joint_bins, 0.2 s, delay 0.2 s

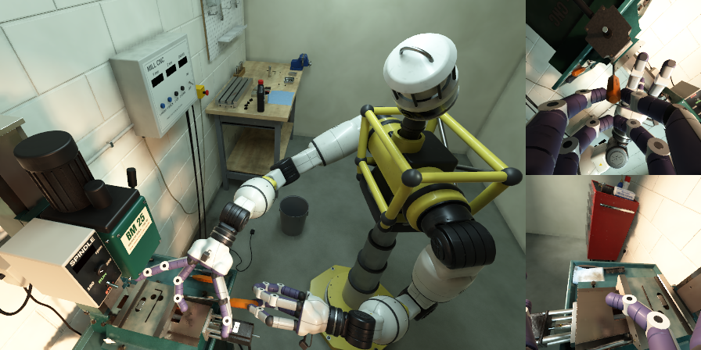R joints 64 -11 -60 68 -140 46 -96, 854 426 185, 50 74 -45, 87 -41 28, 202, tips 29 -158 208, 29 164 206, -29 -3 223, -29 -164 206. L joints -13 -10 26 142 -122 57 0, 611 374 147, 95 -32 -1, 23 67 71, 20, tips 29 23 234, 29 -23 234, -29 -9 233, -29 9 233. Torso joints 593. Camera 595 816 1065, -1 -76 -64, -100 2 0

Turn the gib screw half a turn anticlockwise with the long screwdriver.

128 128 128 128 128 128 128 255 128 128 128 128 128 128 128 128 128 128 128 128 132 125 135 125 136 132 151 7 128 128 128 128 128 128 128 128 128 128 128 128 128
